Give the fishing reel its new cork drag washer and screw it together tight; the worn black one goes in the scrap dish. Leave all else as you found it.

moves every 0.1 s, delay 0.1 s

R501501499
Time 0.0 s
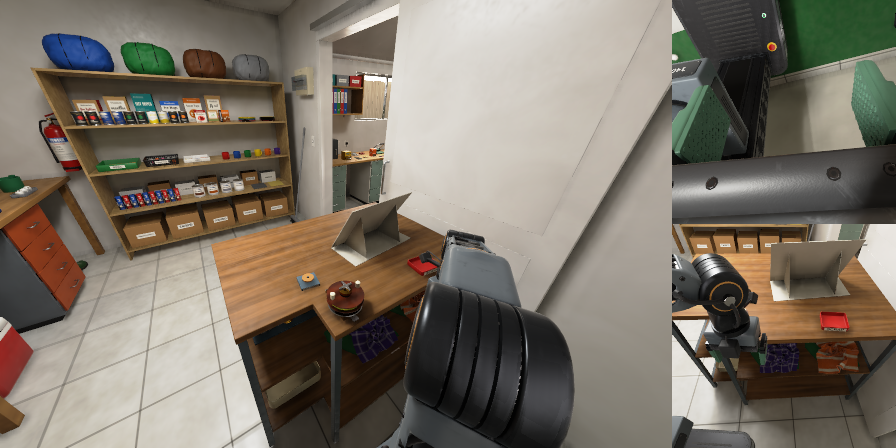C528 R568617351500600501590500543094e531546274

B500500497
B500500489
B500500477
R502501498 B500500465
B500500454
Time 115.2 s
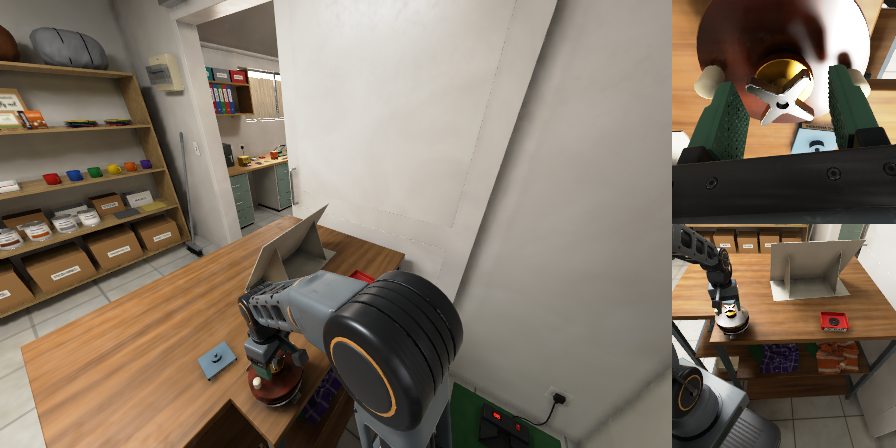C528 R462641334501600500460500408061e516547279

hold
hold
R501500499500480500500
R501500499500460500500
R501500499500447500500
R500500498500442500500
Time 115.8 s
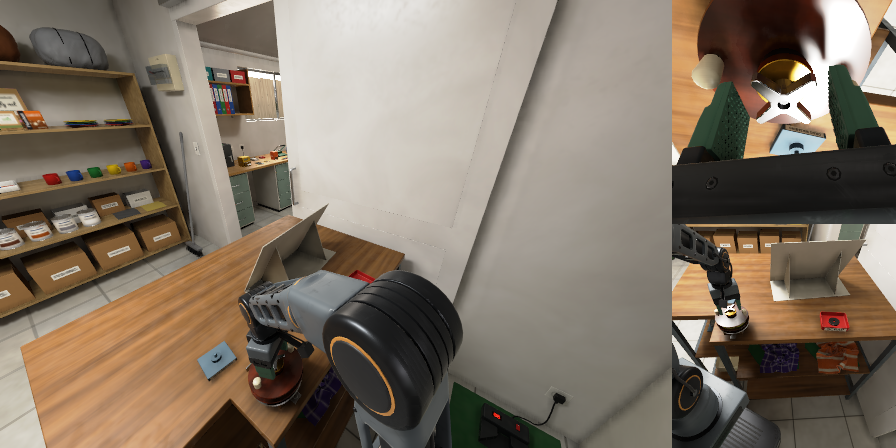C528 R462641334501600500487500401061e516547279

R500500498500439500500
R501501498500438500500
R501501499499438500500
R501500499499439500500
R500500499500439500500
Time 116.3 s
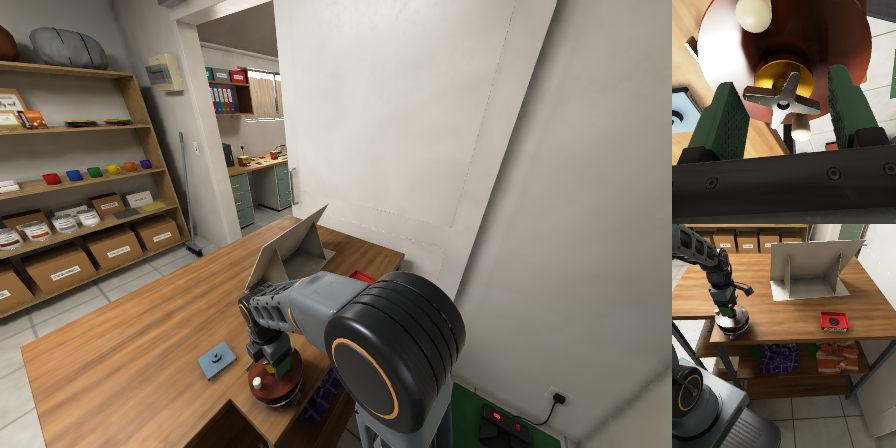C528 R462641334500600500582500442061e516547279

R501500498500438500500
R501500498500438499500
R501500499500438499500
R500501499500439500500
R500501499499439500500
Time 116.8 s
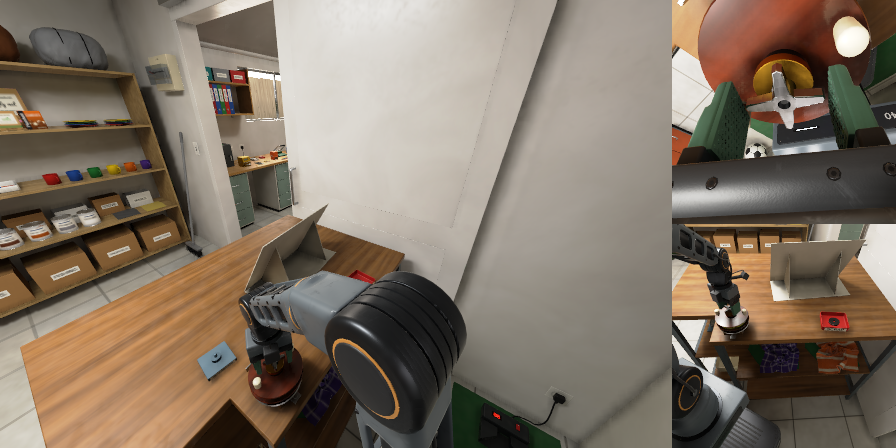C528 R462641334500600501588500548061e516547279

R501500498499439500500
R501500498500438500500
R501500498500438500500
R500501499500438500500
R500501499500439500500
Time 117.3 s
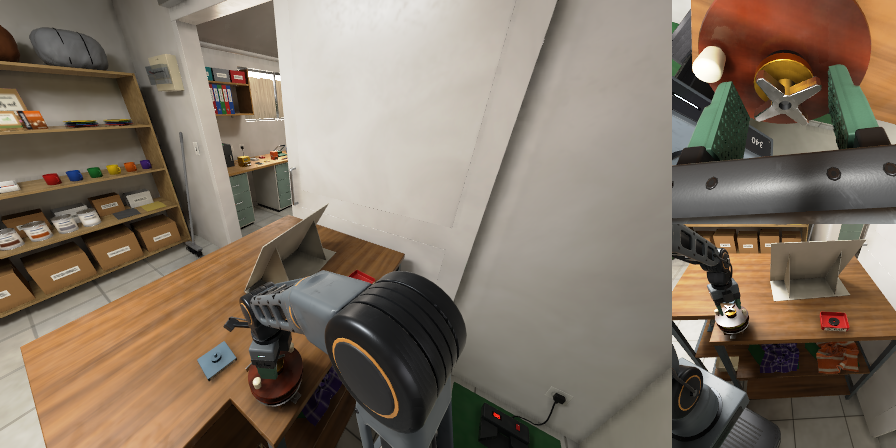C528 R462641334499600500496500600061e516547279

R501500499500440500469
R501500498500443500500
R501500499500451500464
R501500499500470500500
hold
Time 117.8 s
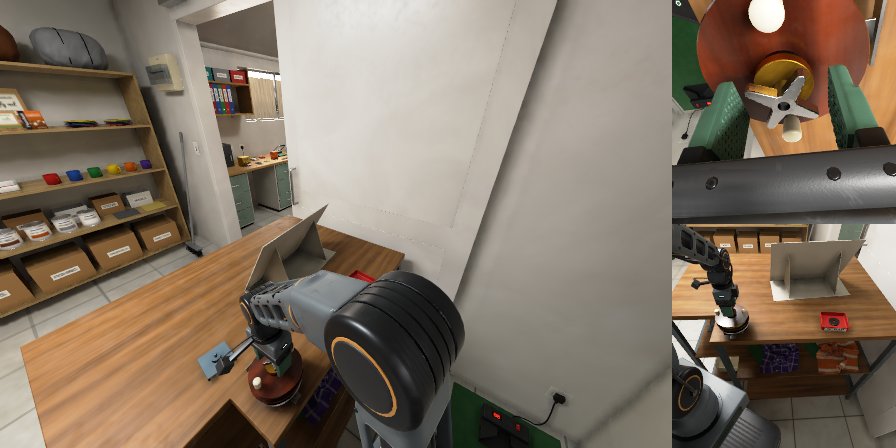C528 R462641334499600499413500549057e516547279

hold
hold
hold
R500501498500503500500
R500501498500520500500
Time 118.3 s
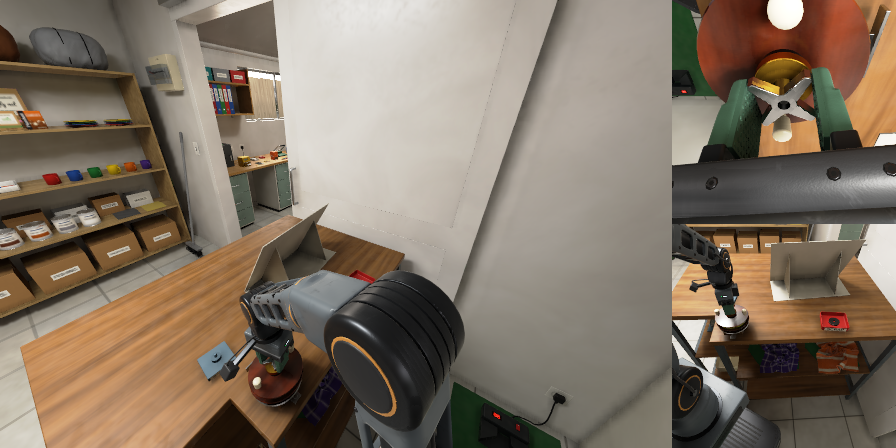C528 R462641334500600499408500540040e516547279

R500501498501539500500
R500501498501552500500
R500501498501559500500
R500501499501562500500
R500501499501562500500
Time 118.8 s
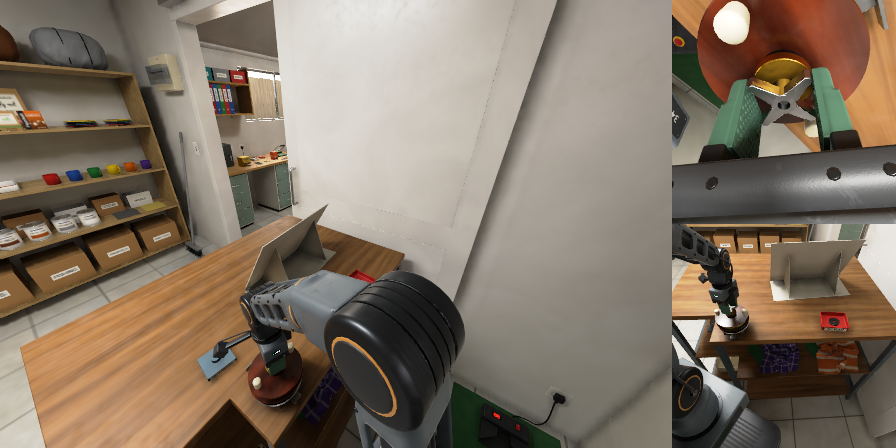C528 R462641334499600499454500589040e516547279

R500501499501562500500
R500501499501562500500
R500501499501562500500
R500501499501561500500
R500501498501561500500
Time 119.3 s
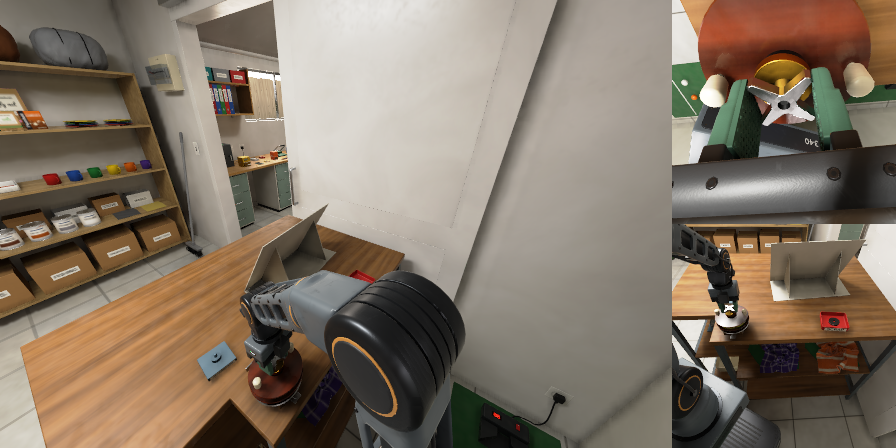C528 R462641334499600499560501580040e516547279

R500501498501562499500
R500501498501562499500
R500501499501562499500
R500501499501562499500
R500501498501562499500
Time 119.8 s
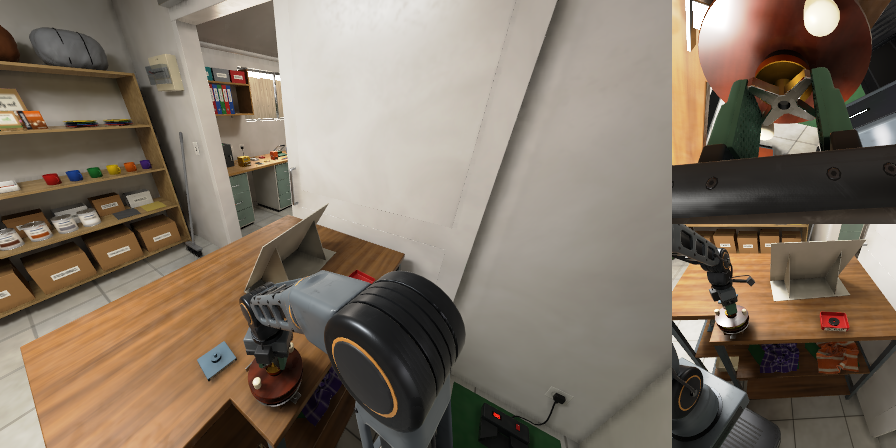C528 R462641334499600500598501482040e516547279

R500501498501562499500
R500501498501562499500
R500501498501562499500
R500501498501561499500
R500501498501556499500
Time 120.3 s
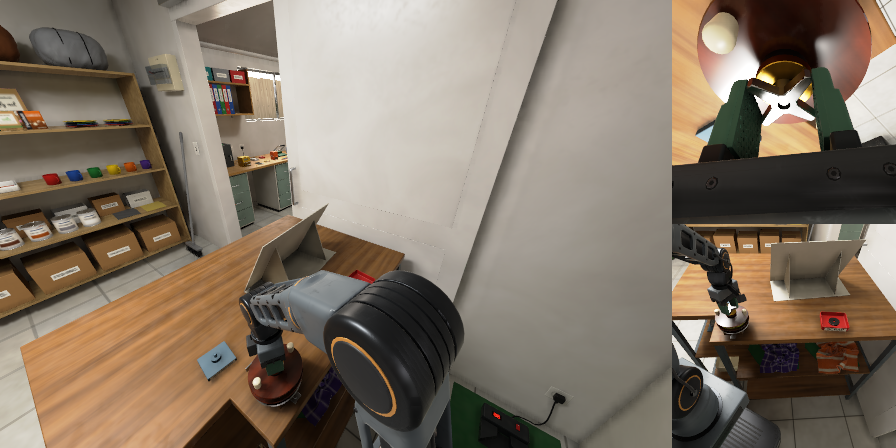C528 R462641334500600500527500404040e516547279

R500501498501549499521
R500501498501530499500
hold
R500501498500502499500
hold
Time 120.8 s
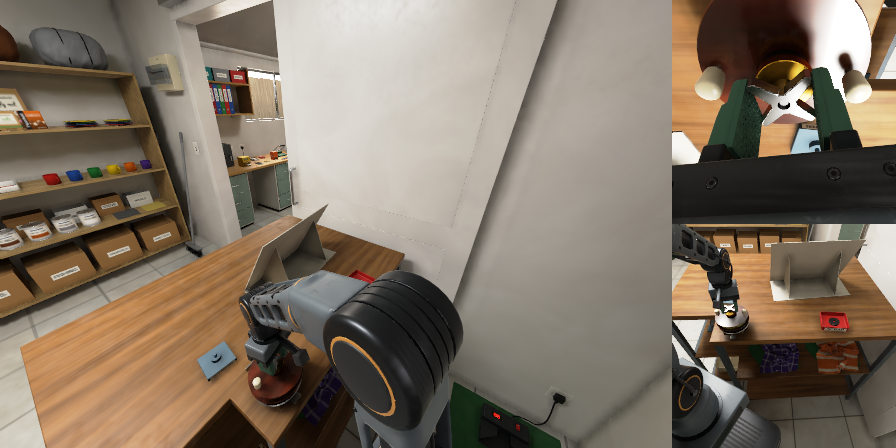C528 R462641334500600499461500408043e515547279

R501500499
hold
hold
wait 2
R501500499500480500500
R501500499500460500500
